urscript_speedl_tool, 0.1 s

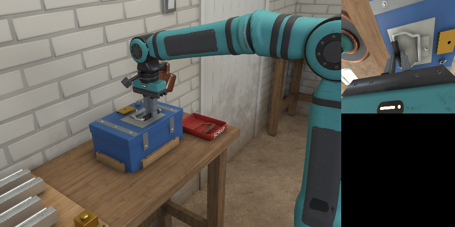R -83 446 949, 0 100 0, -78 0 62, 15. Camera 603, -2 43 90, 100 4 0

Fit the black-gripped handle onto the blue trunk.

speedl(in_tool([0.002, 0.010, 0.010, 0.00, 0.00, 0.00]), a=5)
rq_move(255)
